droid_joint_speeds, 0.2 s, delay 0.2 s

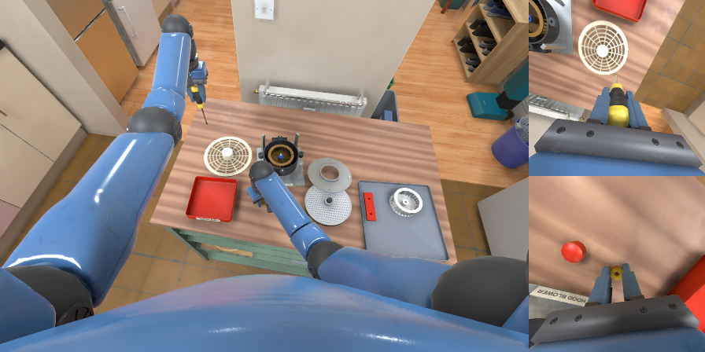R joints -29 14 73 0 -88 0, 464 0 13, 0 0 -100, -48 87 0, 22. L joints 0 62 38 0 -100 -1, 737 214 290, 0 0 -100, 1 100 0, 27. Torso joints 845. Base. Head -1 61. Camera 95 -1 873, 49 -1 -87, -2 -100 0

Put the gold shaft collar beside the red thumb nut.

[0.00, -0.01, 0.03, 0.00, -0.01, -0.02, 0.62, 0.00, -0.01, 0.03, 0.00, -0.01, 0.00, 1.00, 0.000, 0.000, 0.000, 0.00, 0.00, 0.00]
